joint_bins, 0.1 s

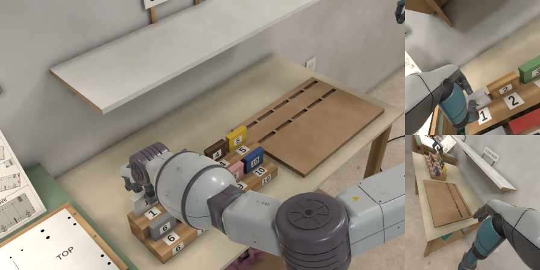R joints 11 62 39 118 88 -87 -19, 507 -531 1081, 0 0 -100, 83 55 0, 119, tips 21 -14 152, 30 130 154, 6 130 155. L joints 97 66 -86 73 84 -40 4, 831 581 895, 1 0 -100, -100 9 -1, 6, tips 25 -39 133, 27 -74 135, 9 -56 78. Torso joints 472. Base. Camera 98 1066 1824, 53 -55 -64, -75 -66 -7

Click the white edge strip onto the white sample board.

128 128 128 128 128 128 128 255 128 128 128 128 128 128 128 128 128 128 128 128 128 128 128 128 0 129 122 126 130 133 125 128 128 130 128 128 128 128
